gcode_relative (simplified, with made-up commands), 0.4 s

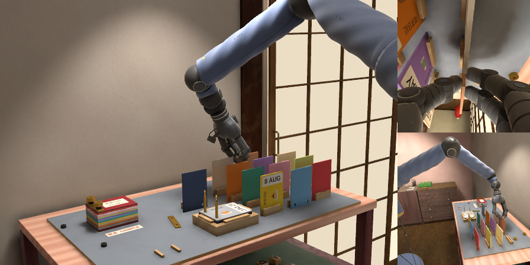R 518 -981 126, -35 -35 -87, 70 -72 0, 1, tips 0 -13 177, 15 11 178, -15 11 179. Base. Camera 377 673 552, 17 -97 -20, -99 -17 -2

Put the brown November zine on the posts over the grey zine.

G91 G1 X0.0 Y0.1 Z34.1 A0.0 B0.0 C0.0 S0.0
M100 (thumb) 0.0 25.8 -12.6
M100 (index) 0.0 -13.5 -7.8
M100 (middle) 0.0 -19.2 -7.6
